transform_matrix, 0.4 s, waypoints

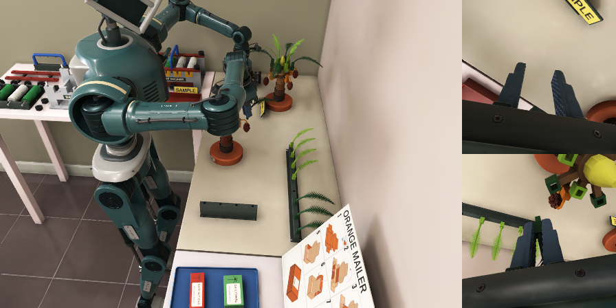R 416 69 1093, 19 11 -98, -54 84 0, 10. L 379 414 1011, 0 1 -100, 45 -89 -1, 35. Base. Camera 429 -978 1823, -5 75 -66, 100 7 0
right matrix: -0.824 -0.535 0.187 0.416 -0.523 0.845 0.114 0.069 -0.219 -0.004 -0.976 1.093; gripper: 0.010
left matrix: 0.892 0.451 -0.002 0.379 0.451 -0.892 0.009 0.414 0.002 -0.009 -1.000 1.011; gripper: 0.035
base: 0.000 0.000 0.000

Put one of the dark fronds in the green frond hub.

right matrix: -0.687 -0.707 0.168 0.373 -0.687 0.707 0.168 0.131 -0.238 0.000 -0.971 1.105; gripper: 0.000
